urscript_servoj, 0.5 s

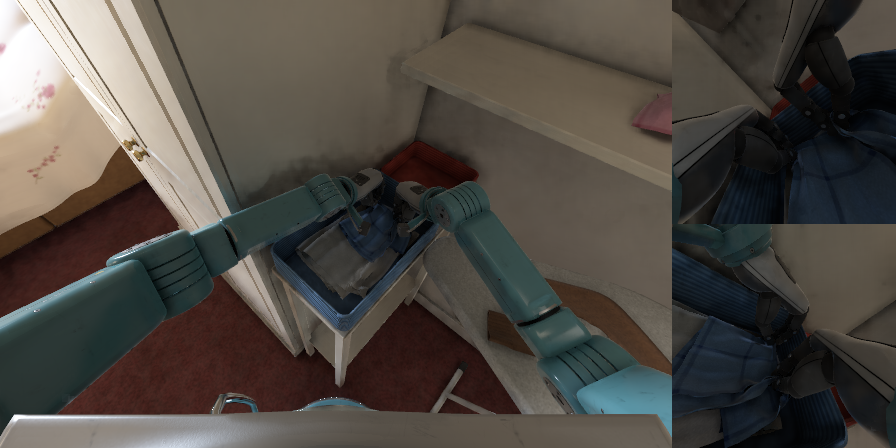R joints 24 17 -27 92 16 -60 17, 540 -149 866, 9 8 -99, 97 21 11, 0, tips 12 40 125, 22 49 125, 2 50 126. L joints 54 0 -71 50 24 -22 31, 593 -92 865, 25 -25 -94, -76 54 -35, 0, tips 20 -44 123, 20 -58 124, 5 -48 124. Torso joints 381. Base. Head 0 54. Camera 117 0 1427, 58 0 -81, 0 -100 0
servoj([0.4222, 0.2983, -0.4686, 1.6055, 0.2745, -1.0392, 0.2934]) # right
rq_move(255) # right
set_thumb([0.012, 0.040, 0.125]) # right
set_index([0.022, 0.049, 0.125]) # right
set_middle([0.002, 0.050, 0.126]) # right
servoj([0.9363, -0.0070, -1.2394, 0.8765, 0.4220, -0.3784, 0.5371]) # left
rq_move(255) # left
set_thumb([0.020, -0.044, 0.123]) # left
set_index([0.020, -0.058, 0.124]) # left
set_middle([0.005, -0.048, 0.124]) # left
set_torso([0.381])
set_base([0.000, 0.000, 0.0000])
set_head([-0.0010, 0.9497])

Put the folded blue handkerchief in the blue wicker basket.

servoj([0.4114, 0.2553, -0.4345, 1.5896, 0.1831, -1.0783, 0.3962]) # right
set_thumb([0.019, 0.073, 0.109]) # right
set_index([0.019, 0.027, 0.114]) # right
set_middle([0.005, 0.037, 0.119]) # right
servoj([0.9575, -0.0240, -1.2639, 0.8229, 0.4655, -0.3473, 0.5072]) # left
set_thumb([0.019, -0.069, 0.110]) # left
set_index([0.020, -0.043, 0.118]) # left
set_middle([0.005, -0.039, 0.119]) # left
